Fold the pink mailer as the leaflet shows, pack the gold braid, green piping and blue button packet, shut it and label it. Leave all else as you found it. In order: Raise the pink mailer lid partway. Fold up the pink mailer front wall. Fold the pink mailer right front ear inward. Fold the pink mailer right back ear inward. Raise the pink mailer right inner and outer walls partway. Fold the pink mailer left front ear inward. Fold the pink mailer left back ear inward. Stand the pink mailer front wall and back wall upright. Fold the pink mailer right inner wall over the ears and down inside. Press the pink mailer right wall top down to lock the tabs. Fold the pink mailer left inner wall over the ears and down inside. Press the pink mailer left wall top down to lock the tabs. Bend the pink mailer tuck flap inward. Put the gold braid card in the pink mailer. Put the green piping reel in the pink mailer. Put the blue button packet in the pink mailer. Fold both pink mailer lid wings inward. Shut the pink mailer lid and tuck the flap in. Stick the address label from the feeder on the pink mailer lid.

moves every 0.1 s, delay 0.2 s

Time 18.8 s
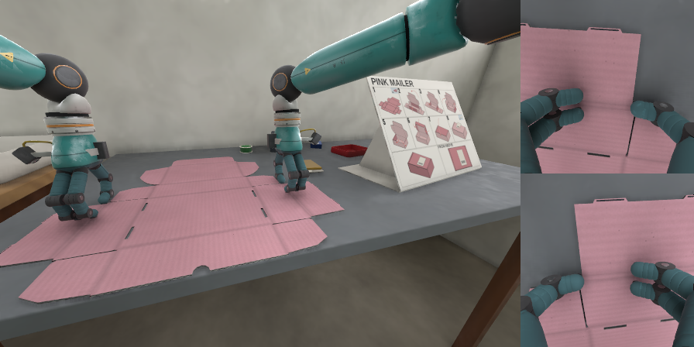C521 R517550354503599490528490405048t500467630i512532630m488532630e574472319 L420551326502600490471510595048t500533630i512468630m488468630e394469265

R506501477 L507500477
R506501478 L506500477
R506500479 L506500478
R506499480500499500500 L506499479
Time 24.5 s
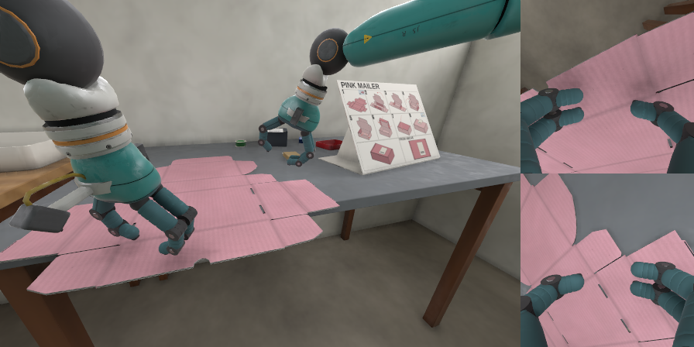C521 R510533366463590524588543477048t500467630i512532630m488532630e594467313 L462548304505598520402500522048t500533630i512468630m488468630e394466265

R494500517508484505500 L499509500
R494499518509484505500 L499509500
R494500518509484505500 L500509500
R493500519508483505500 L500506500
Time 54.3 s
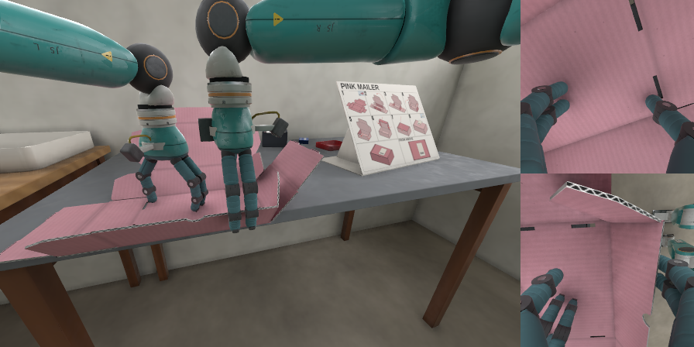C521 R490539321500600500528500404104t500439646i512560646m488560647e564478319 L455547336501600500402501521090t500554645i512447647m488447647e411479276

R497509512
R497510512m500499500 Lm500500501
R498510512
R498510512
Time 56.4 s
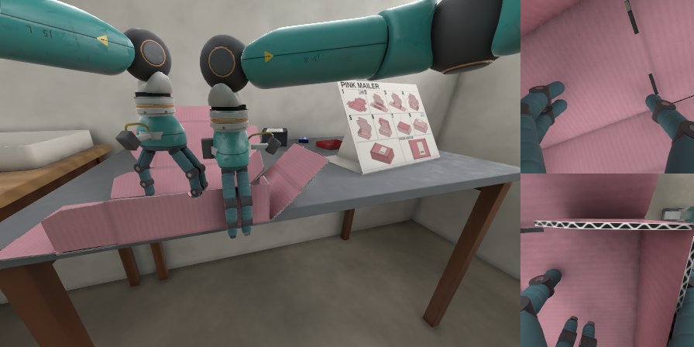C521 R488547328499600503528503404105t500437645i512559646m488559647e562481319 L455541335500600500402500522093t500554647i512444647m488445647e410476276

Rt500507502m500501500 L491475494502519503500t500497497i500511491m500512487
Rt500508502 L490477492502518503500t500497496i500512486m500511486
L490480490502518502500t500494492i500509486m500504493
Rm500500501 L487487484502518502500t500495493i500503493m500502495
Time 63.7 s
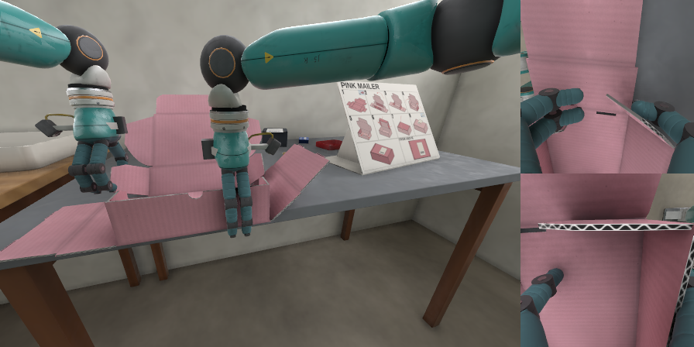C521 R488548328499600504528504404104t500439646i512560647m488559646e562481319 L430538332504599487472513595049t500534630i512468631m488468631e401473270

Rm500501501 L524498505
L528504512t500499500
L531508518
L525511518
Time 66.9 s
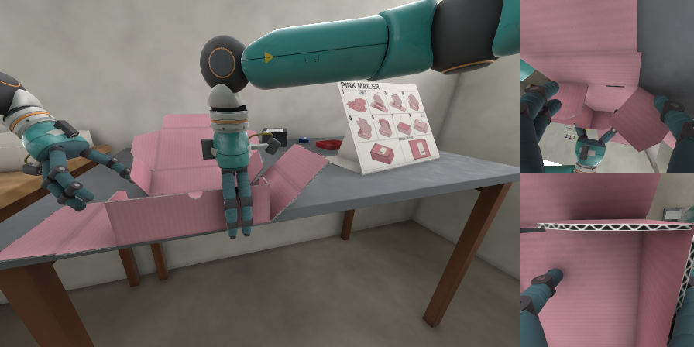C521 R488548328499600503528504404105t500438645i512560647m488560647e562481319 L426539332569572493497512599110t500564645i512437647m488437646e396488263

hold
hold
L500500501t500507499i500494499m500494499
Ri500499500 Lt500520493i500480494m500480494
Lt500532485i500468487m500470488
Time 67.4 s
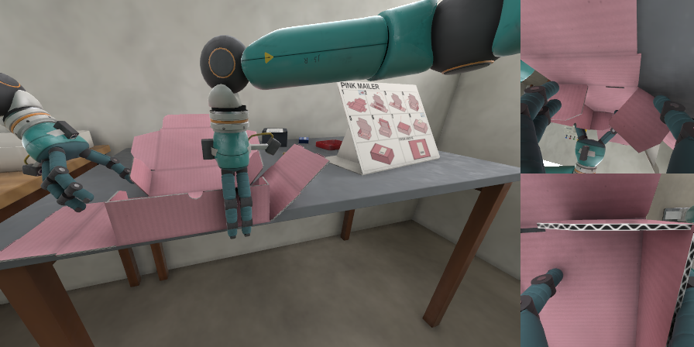C521 R488548328499600503528504404105t500438646i512560647m488560647e562481319 L426540332569572493497512599112t500565645i512436647m488436646e396488263

Lt500530483i500467483m500470485
Lt500519487m500477486
Lt500510492
hold
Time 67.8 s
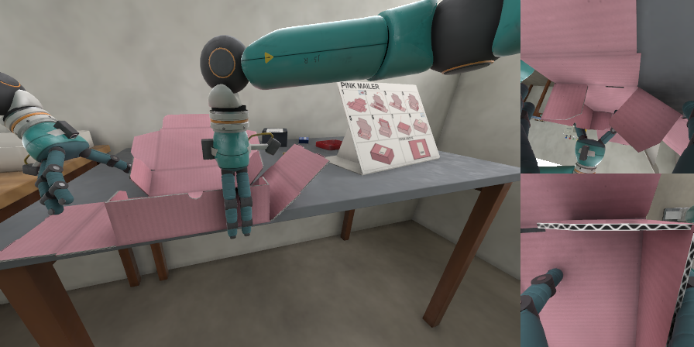C521 R488548328499600503528504404104t500438646i512559647m488560647e562481319 L426539332569572493497512599126t500598629i512401632m488404633e396488263

hold
L505510506t500501499
L511519510
Ri500500499 L515518510
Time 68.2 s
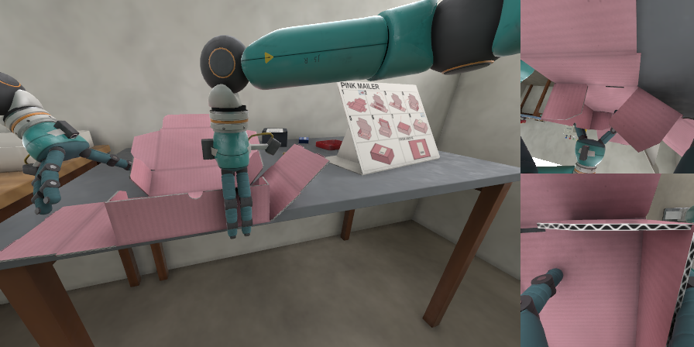C521 R488548328499600503528504404104t500438646i512559647m488560647e562481319 L426540333569572493497512599126t500602626i512398629m488398629e396488263

L515511507
Ri500501500 L514505503
L512501499
L509498492
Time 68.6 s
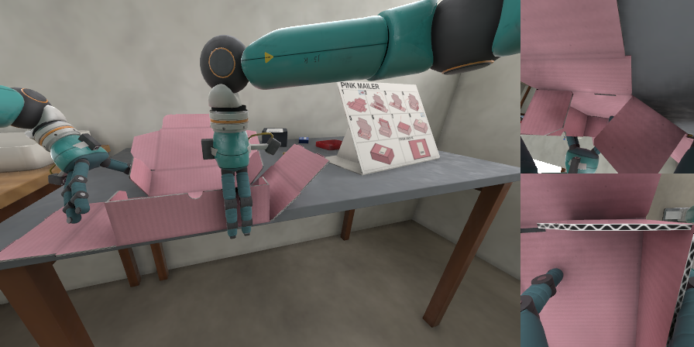C521 R488548328499600503528504404104t500439646i512559646m488560647e562481319 L432546336569572493498512599126t500602626i512398629m488398629e402490268

L506495485
L502493485503500497500
L500492490505501493500
L500492491506502490500
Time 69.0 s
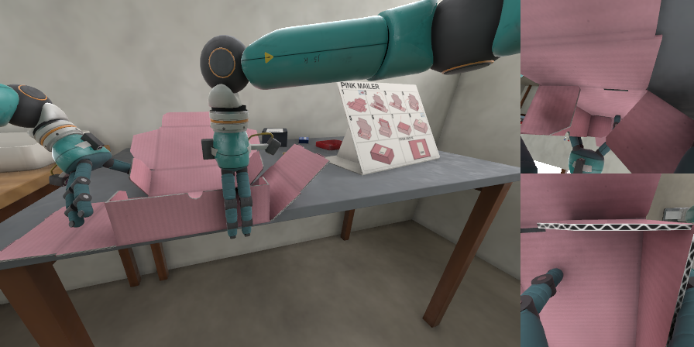C521 R488548328499600503528504404105t500439646i512561646m488560647e562481319 L436544332569572493497512599126t500602626i512398629m488398629e397491263

Rt500508501i500499500 L502493490506501488500
L504496488506499487500
L507499489506496486500
L509500490506492487500
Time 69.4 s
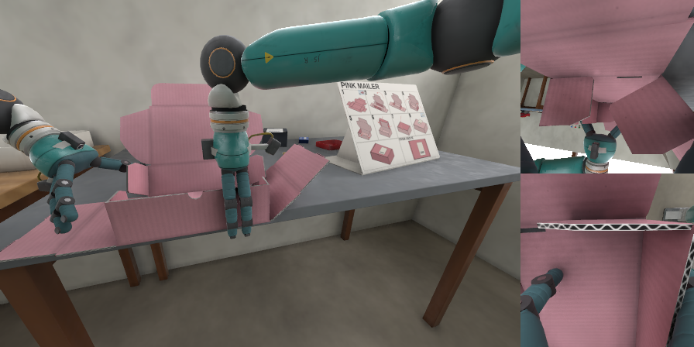C521 R488548328499600503528504404105t500439645i512560646m488560647e562481319 L437541327580559500499502600126t500602625i512398629m488398629e389496253

L511500492505490488500t500499500
L511499496503488490500
L511499500502487492500
L509499502501489496500e493504484
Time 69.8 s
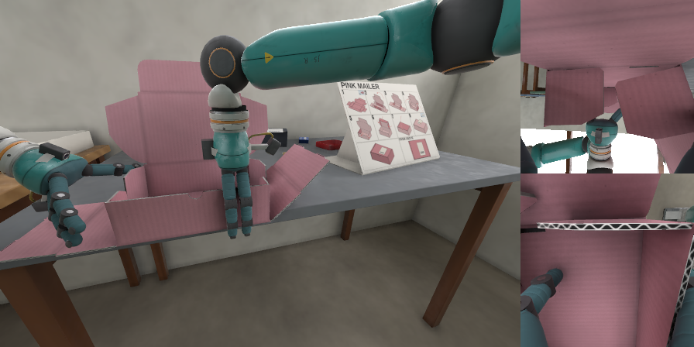C521 R488548328499600503528504404105t500439645i512560646m488560647e562481319 L442540324588544516485496599126t500602625i512398629m488398629e384504241

L507500503500492498500e495500491
hold
Ri500499501 L501501501500499500500
Lt500501500
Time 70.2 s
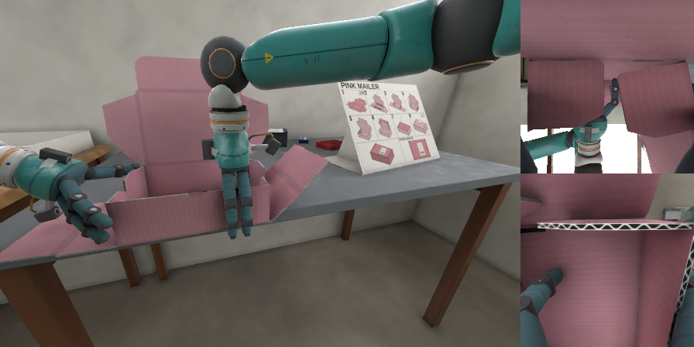C521 R488548328499600503528504404105t500438645i512560646m488560647e562481319 L445540325587540527472496596126t500601626i512398629m488398629e382505237

Lt500500501i500509506m500510506
L500501500i500513508m500513508
Rt500509502 Lt500499500i500513508m500513508
Lt500499500i500511507m500512508
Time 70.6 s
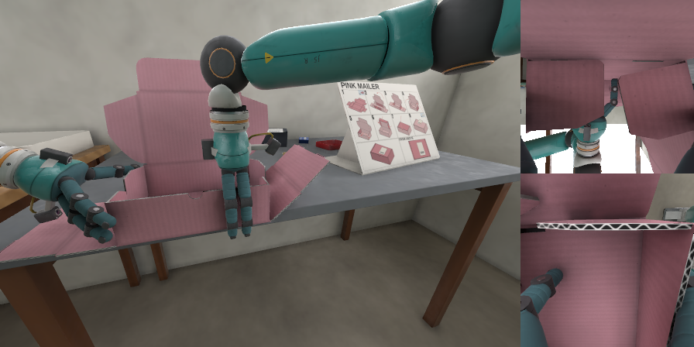C521 R488548328499600503528504404105t500438645i512560647m488560647e562481319 L445540325587541527472496596126t500603625i512402632m488403632e382505236

Lt500498501i500498498m500499499
Lt500493506i500501500m500502501
Ri500500499 Lt500487509i500505502m500506502
Lt500484510i500510505m500511505
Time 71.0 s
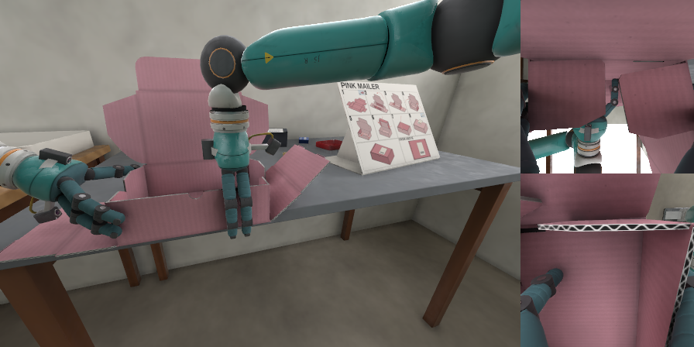C521 R488548328499600503528504404104t500439646i512559647m488560647e562481319 L445540325587541527472496596126t500601626i512410636m488410636e382505236

Lt500487509
Ri500501500 L501501500t500488508i500512506m500513507
L502501500500500500500t500492506i500512506m500512506
Lt500492505i500513506m500512506
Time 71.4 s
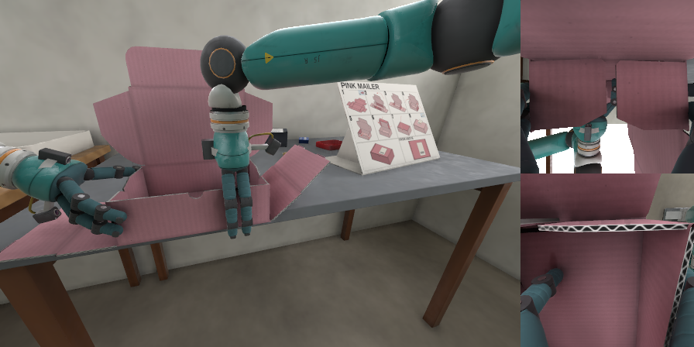C521 R488548328499600504528504404104t500439646i512559646m488560647e562481319 L445540325587541527472495596126t500591634i512415639m488416639e382505236

Lt500491505m500512505
Rt500508502 L502501502i500512505
Lm500511505
Lt500491505i500512505
Rt500508501
Lt500492505i500513505m500511505
hold
R502504497t500504501i500503500m500503500 L502501503t500496503i500506503m500505503
R502499495t500503502 L501501505t500499500i500499500m500499500
R502489495t500503502 L501501505t500501499i500498499m500498499
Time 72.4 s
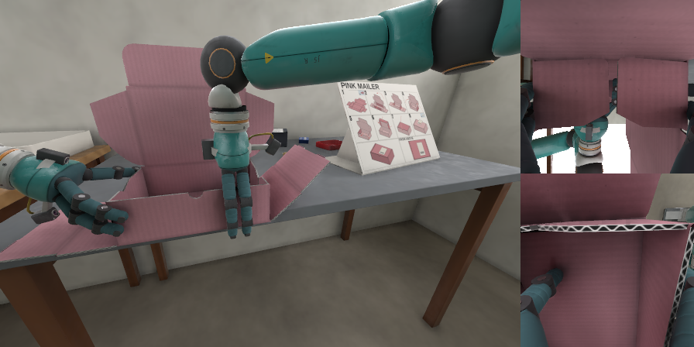C521 R488548328499600504528504404104t500439646i512560647m488560647e562481319 L445540324587541527473496596126t500592634i512418640m488419641e382505236

R501477497t500502501 Lt500502498i500497498m500498498
R501468500t500508499i500491500m500491500 Lt500502498
R503464501t500509499i500488500m500488500 Lm500499499
R508465501500501500500t500507499i500488500m500488500
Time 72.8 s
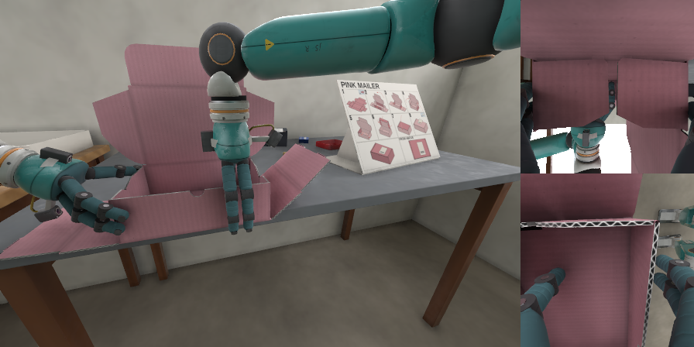C521 R488543326500600501528501404105t500441647i512563647m488563647e562478319 L445540325587541527473496596126t500593632i512415639m488416640e382504237

R513467500503502500500t500504499i500488500m500488500
R519475497506503501500t500503499i500488495m500488495 Lm500501500
R525485493509503501500t500504500i500488492m500488492
R529493491511504501500t500506498i500487485m500487485 Lm500502501
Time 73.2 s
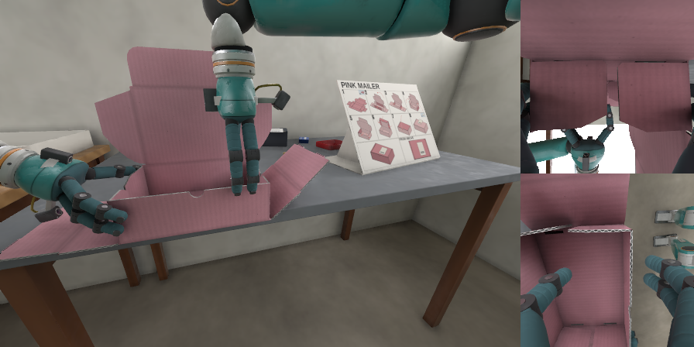C521 R493526327500600504526504404081t500450646i512548647m488548647e569469320 L445540325587541527472496596126t500595630i512414638m488414638e382505236

R529496491512505501500t500508494i500495493m500496493 Lm500502501
R529498491512505502500t500508491i500496493m500496493
R529498491511504502500t500509488i500498496m500498496
R529498494511504501500t500504494 Lm500502501
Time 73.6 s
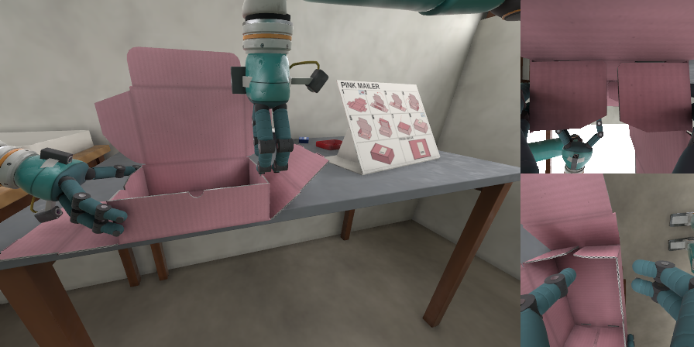C521 R505523324498598521520521404060t500458642i512534635m488534635e582466317 L445540325587541527472496596126t500595630i512414638m488414638e382505236

R529499498512505501500t500503496 Lt500498501m500503501
R529500504512505501500t500502497
R529501510512505501500t500503497
R529503515512505501500t500502501i500498499m500498499e528496485 Lm500502502
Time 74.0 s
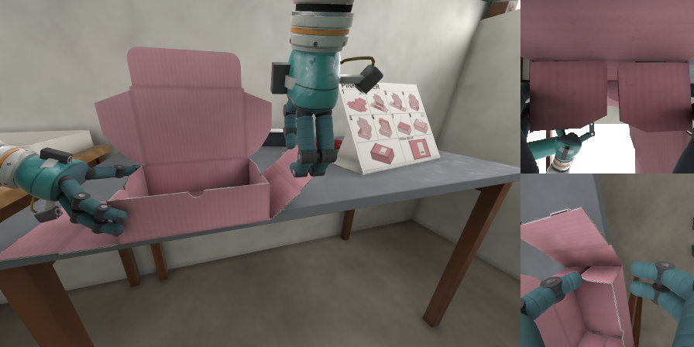C521 R516522322497593536513536408051t500464634i512532631m488532631e591464314 L445540325587541527472496596126t500595630i512414638m488415638e382505236

R528504517511505502500t500499501i500501500m500501500e526496484 Lt500498502
R524508518510504502500t500500499i500499500m500499500
R518519517508503501500t500501497i500501501m500501501 L500501500m500503502
R510517514505502500500
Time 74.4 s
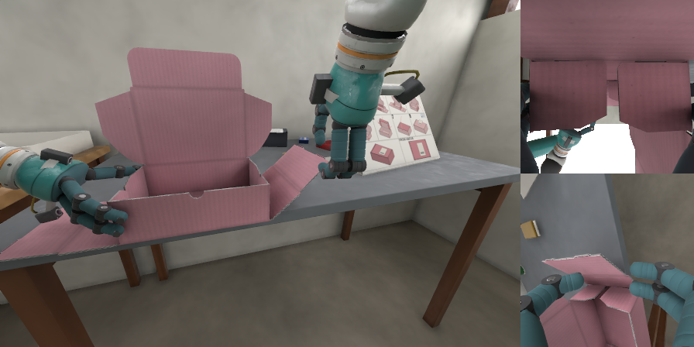C521 R530523330498585553505553416048t500466633i512531630m488531630e605464306 L445540325587541527472496596126t500595630i512414638m488414638e382505237

R504510506i500501500m500501500
R500502501501500500500 Lm500504502
hold
hold
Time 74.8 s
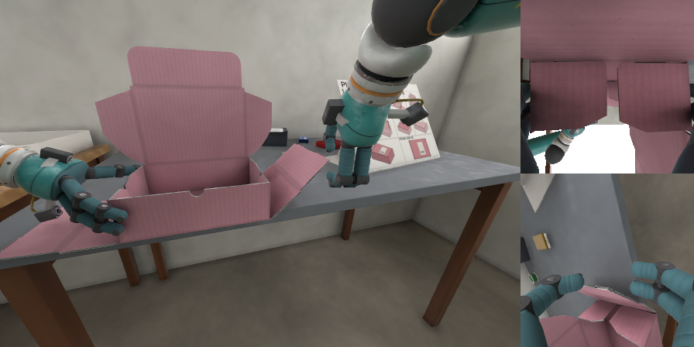C521 R533528334499581558502558419048t500467630i512532631m488532631e607466305 L445540325587541527472496596126t500595631i512414638m488414638e382504236

R497499510
R495499519 Lt500497502
R494499522
R494499519
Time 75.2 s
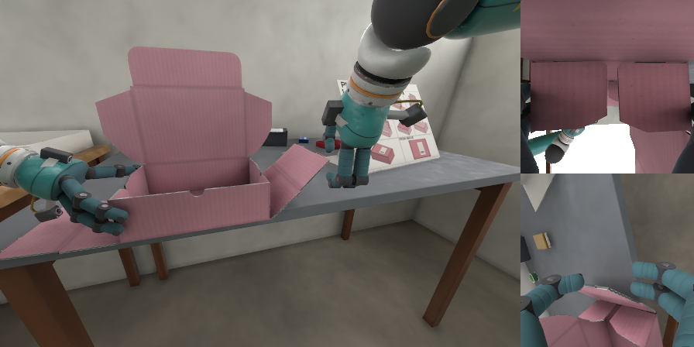C521 R532528337498581559502559419048t500467630i512532631m488532631e606466306 L445540325587541527472495596126t500595631i512414638m488415639e382505237

R492495510
R490490502 Lm500504501
R485487497500501500500e485495509
R479487495500502500500 Lm500504501
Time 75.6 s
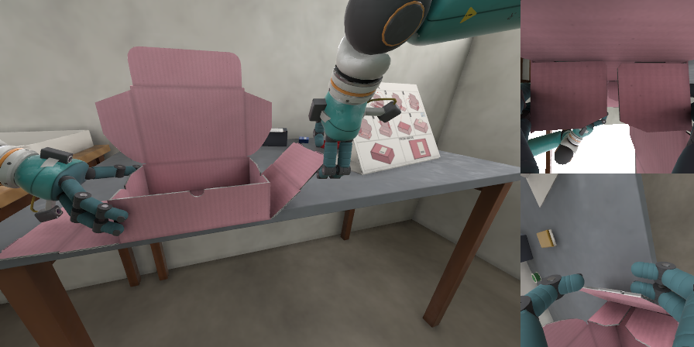C521 R530527343498581559502559419048t500467630i512532631m488532631e604467307 L445540325587541527472496596126t500595631i512414638m488415639e382505237

R475492495500500500500
R473499495500496500500
R473503495500493500500 Lt500497501m500502501
R473507495500490500500
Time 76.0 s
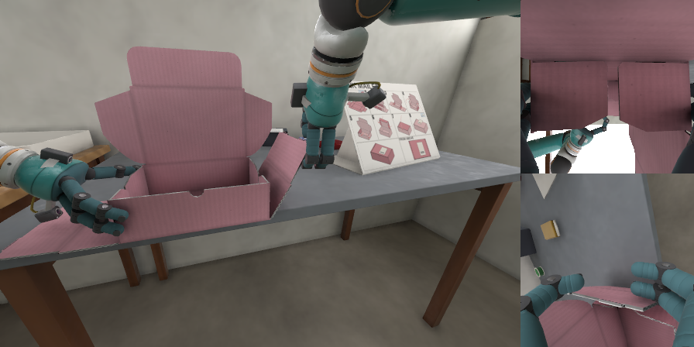C521 R520522341499581559502559419048t500467630i512532631m488532631e594467313 L445540325587541527472496596126t500595631i512414638m488417638e382505236

R477511496500486500500 Lm500501501
R481513498500484500500e498503501
R486512499500483500500m500499500
R490509500500483500500
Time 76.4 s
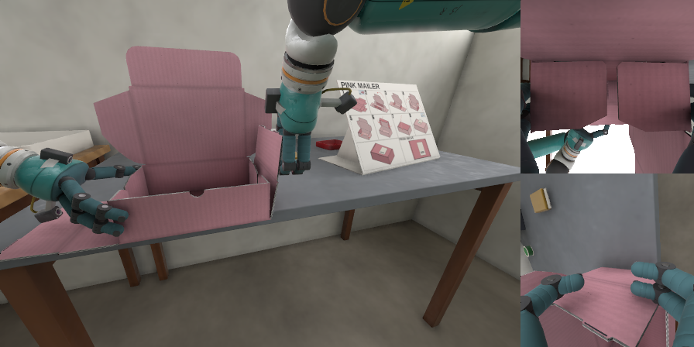C521 R510525339490581558514559420048t500467630i512532631m488532631e590470315 L445540325587541527472496596126t500594631i512414638m488416638e382505236

R495506500500489501500 Lm500502502
Lt500499502
Lt500499501
Lm500503502
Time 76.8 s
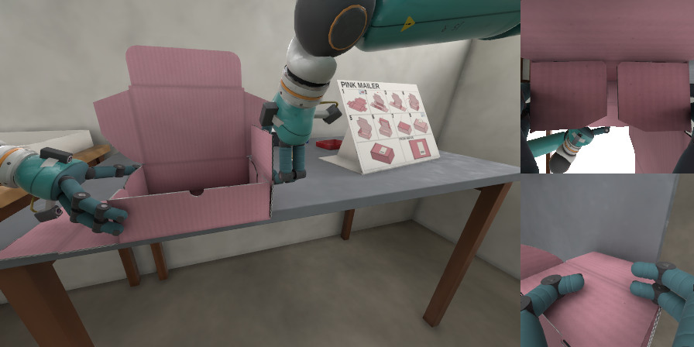C521 R505529339477581554531559425048t500467630i512532631m488531630e592470314 L445540325587541527472496596126t500594631i512414638m488415638e382504237

Rm500501501 Lt500499501
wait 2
R500499499m500501500 Lm500503501
hold
Lm500503501
R500500500
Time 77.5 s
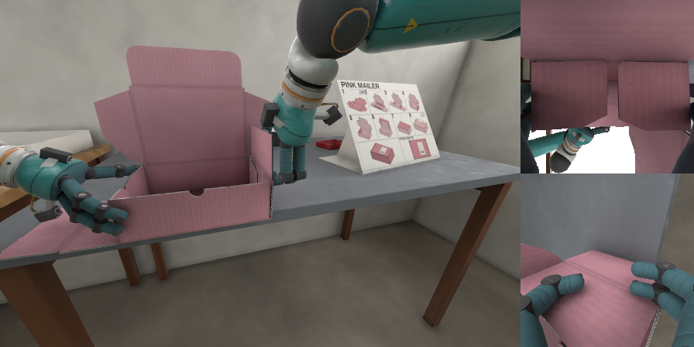C521 R505529338477581554531559425048t500467630i512532631m488532631e592470314 L445540325587541527472496596126t500595631i512414638m488415639e382505237

hold
R502499501500496495500
R506497502501490486500
R507496503503483481500 Lt500499500
R505496504506478482500
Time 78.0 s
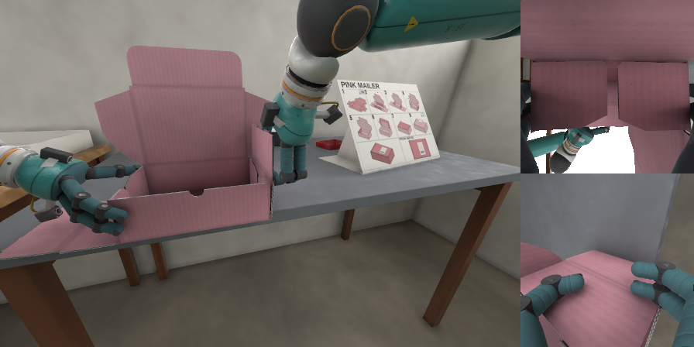C521 R506528339479582554537557427048t500467630i512532631m488532631e591468314 L445540325587541527472495596126t500595631i512414638m488415638e382505237

R504496506507476483500
R502495507507476483500e498486500
R499494508507476483500t500499500
R498494507507475484500
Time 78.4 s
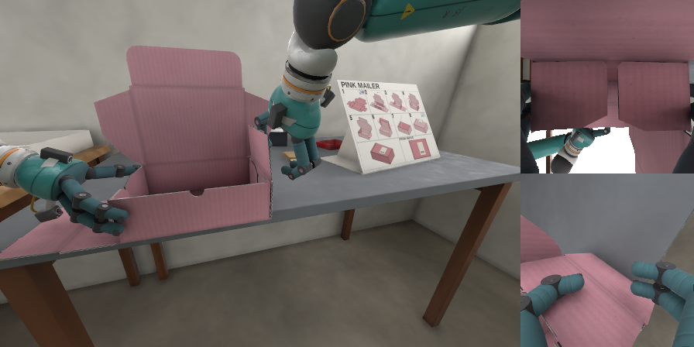C521 R508527341484582555572548450048t500467630i512532631m488532631e590463314 L445540325587541527472496596126t500595631i512414638m488415638e382505237

R496495506506475483500 Lt500499501
R493495506507476483500
R488496505507477483500t500497503i500502503m500502503
R485498503507477483500t500496504e484491505
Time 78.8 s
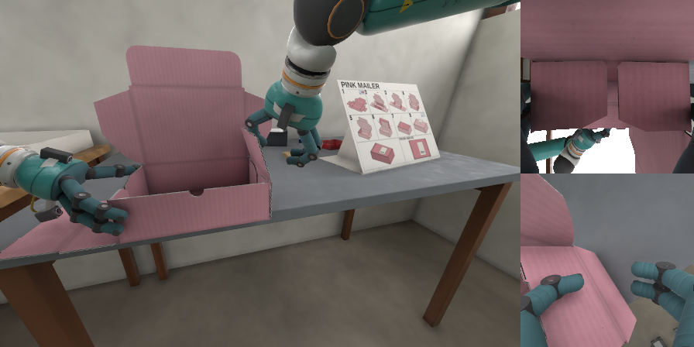C521 R507524344483580558592534481048t500467630i512532631m488532631e590460314 L445540325587541527472495596126t500595631i512414638m488415638e382505237

R484502502507478484500t500493507i500504506m500504506e481493505
R484506502506480485500
R485511502505486489500
R487514501504493495500t500498501
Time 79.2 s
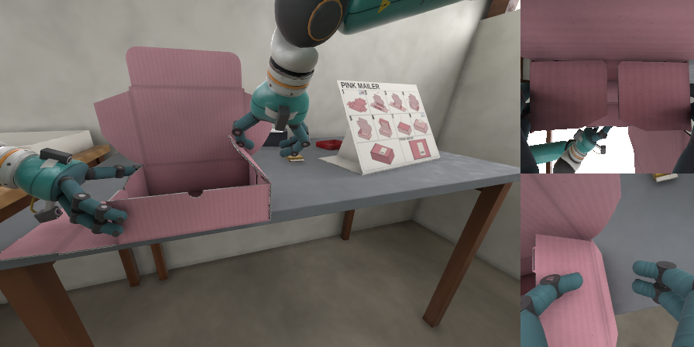C521 R502524345482577561598511516054t500464633i512535634m488535634e584457316 L445540325587541527472495596126t500595631i512414638m488415638e383505237

R490516502503498499500t500499499
R493518503502500501500t500499498
R495519503502501501500t500498498
R498519504
